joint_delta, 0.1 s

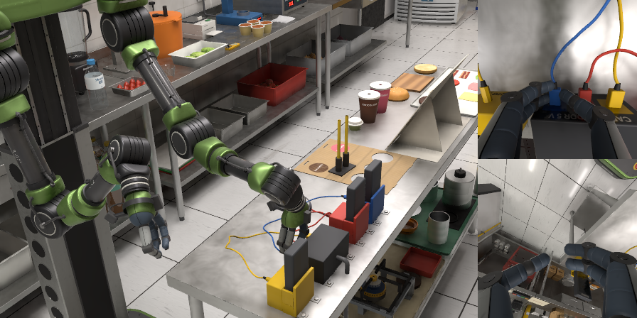R joints -10 8 128 -38 -95 -128, 537 -219 222, 32 0 -95, -55 82 -18, 20, tips 0 -19 129, 12 18 131, -12 18 131. L joints -14 38 54 -35 -97 -87, 668 130 49, -3 -8 -100, 12 99 -8, 8, tips 0 11 144, 12 -13 146, -12 -17 146. Torso joints 705. Base. Camera 1276 -905 965, -53 71 -47, 82 56 -7

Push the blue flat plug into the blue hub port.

R500501498500500500501t500500500i500500500m500500500 L498490521497498502492t500476487i500520491m500522491 B500500500
